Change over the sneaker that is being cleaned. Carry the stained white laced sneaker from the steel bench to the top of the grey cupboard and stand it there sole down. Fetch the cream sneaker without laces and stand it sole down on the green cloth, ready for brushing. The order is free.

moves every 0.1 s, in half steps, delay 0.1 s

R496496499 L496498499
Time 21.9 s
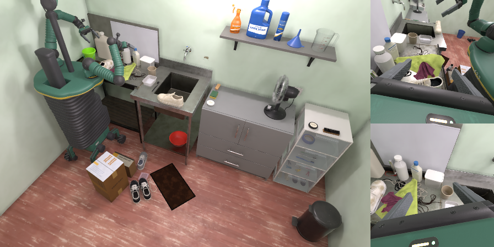C546 R381763736528561574595470489110e376781639 L286773793573551455446503416110e220704755

B495502500
B483506500
B470510500
B465512500
L486490487 B470510500
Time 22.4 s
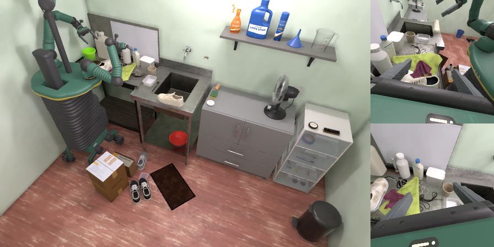C546 R374763727528562574595470489110e369780630 L279773784573552454446502416110e213704746

B484505500
hold
hold
R514506509
L501496494
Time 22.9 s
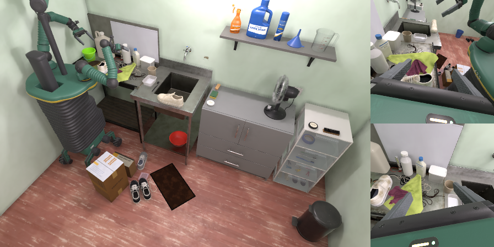C546 R371763725528562573595470489110e366781627 L276773782573551454446502416110e210704743

hold
hold
hold
hold
hold
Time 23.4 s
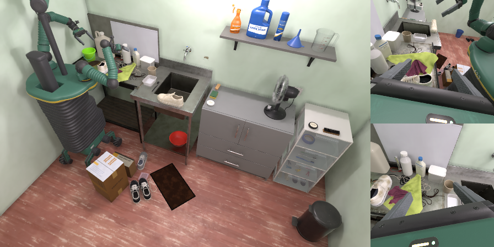C546 R371763724528562574595470489110e366781627 L276773781573551454446502416110e210704743

hold
R516498493502506500500e493496486 L509502504502494502500
R540502494502512502500e486486470 L526510514501486504500
R567506494501520504500e479474455 L542518525500478508500
R588510490503528505500e483484466 L553522532499472512500
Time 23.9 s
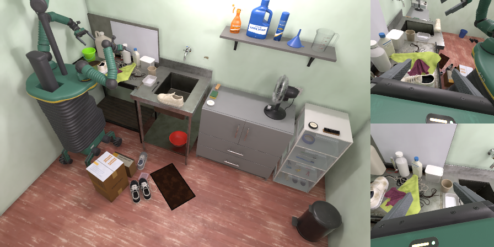C546 R379764723533562571594472481110e364778622 L281775784575554461453501412110e212703743

R602512483505534505500e489498483 L556526535501468513500
R607514480505536505500e491492486 L558528535501464513500
R605518476505538507500e488480479 L553530532499464512500
R602520471505538507500e494484490 L545530528499462512500
R599518468503538505500e502498502 L540528525499462512500
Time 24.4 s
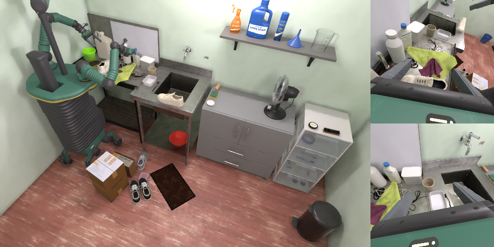C546 R409770717551563559584480449110e361775617 L297784793576564486485496401110e218703740

R595520467503538505500e505500507 L536530522499462512500
R590524464505538505500e503502505 L531530517497462512500
R584524463505538505500e505504507 L526530514497462512500
R579524458503540505500e506504510 L521530507498464510500
R573526456503540505500e506502510 L518528502498464508500
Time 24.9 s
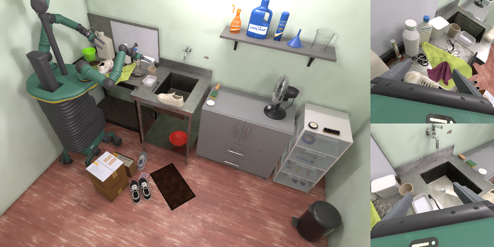C546 R430776708563564544565486426110e362776619 L305792796571570506515493401110e223701735

R567528455505538507500e506502510 L513530499498462508500
R563528454505538507500e508504512 L510530494498462508500
R558530451503538505500e507506514 L504530489496462507500
R552532450503538505500e507506514 L501528486497464505500
R545534450503538507500e507506514 L496528481499464506500
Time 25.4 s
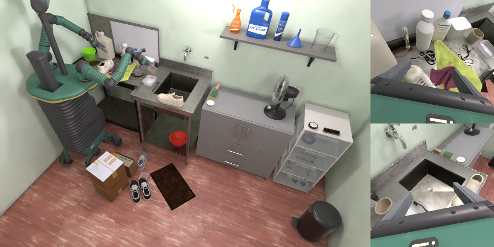C546 R448786695571568521534493406110e364777622 L308801794559575529551493414110e227699730

R539534451505538507500e507506514 L489532475499462506500
R533532450505536505500e507508514 L484534470499462506500e487502514
R527534449503536505500e505510513 L482532468501464504500e477508530
R523536452503536507500e507508514 L477530464501464504500e489508522
R516536452503536507500e507508516 L476528460502464502500e511506506
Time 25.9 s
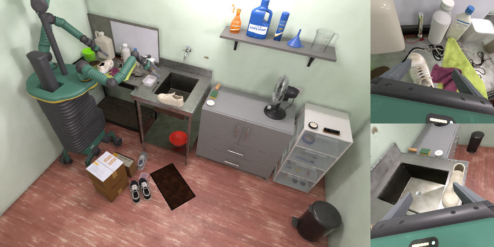C546 R456795683570571502506497400110e365779625 L304809787545578544574495433110e225700732

R513538450503538507500e505510513 L469530452502462502500
R507540448503538507500e505510513 L469528446503464503500
R502538453503534507500e503502507 L467526446505466503500
R498534461503530505500e502488500 L464524449505468503500
R494524470503524505500e502482498 L470520459503476503500
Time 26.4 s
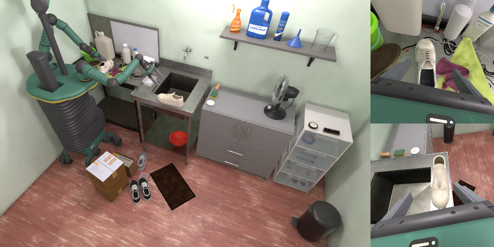C546 R458807670563576482472500404110e366779627 L296818773525577559593499462110e232701731

R492514480502516502500e502490500 L476514470502482502500
R494504489500508502500e502496502 L485504484
Re502496502
L496498499
hold
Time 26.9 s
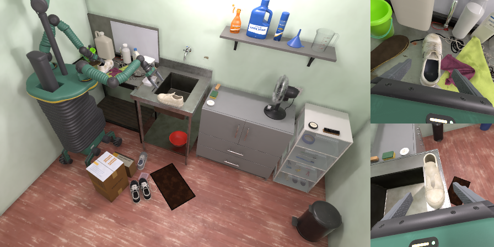C546 R458809669561577479467500406110e366778627 L294819771521576561595500467110e234702730

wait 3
R495494497 L497496497
R495492497 L495496497
hold
hold
L498496500
